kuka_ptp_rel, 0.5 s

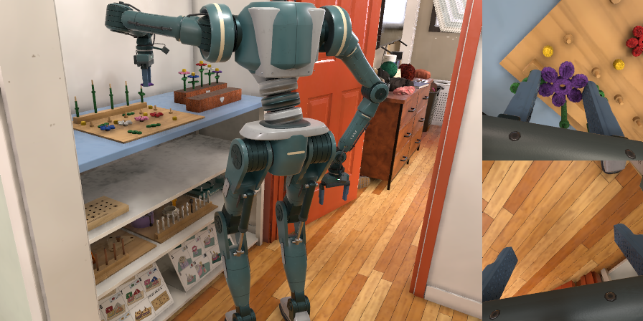R joints 1 48 -82 74 -164 27 -111, 106 -340 502, 0 0 -100, -1 100 0, 110. L joints 107 60 -116 89 -81 79 -84, 489 379 986, 0 0 -100, -94 34 0, 47. Torso joints 432. Base. Camera -1232 600 1283, 87 -33 -36, -35 -94 1

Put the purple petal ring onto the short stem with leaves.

R: PTP_REL {A1 0.00, A2 -0.05, A3 -0.01, A4 -0.11, A5 0.01, A6 -0.08, A7 -0.02}
L: PTP_REL {A1 -1.47, A2 -5.12, A3 1.25, A4 -14.86, A5 2.88, A6 2.26, A7 -8.08}
L: GRIP(35.8)
